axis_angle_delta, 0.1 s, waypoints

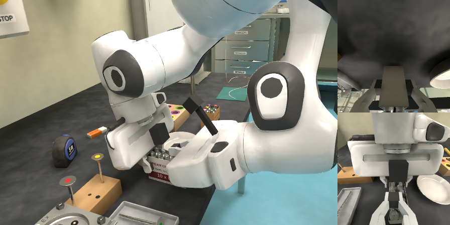R 605 13 788, 93 -27 -26, -27 -96 0, 0. L 666 -12 738, -28 7 -96, -24 -97 0, 37. Camera 488 478 1075, 24 -89 -39, -97 -24 -6

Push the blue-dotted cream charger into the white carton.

right position: 0.0 0.0 -1.1; rotation: 0.22 0.96 -0.15 0.7
left position: 0.1 0.0 0.1; rotation: 0.00 -0.53 0.85 0.7; gripper: 3.1
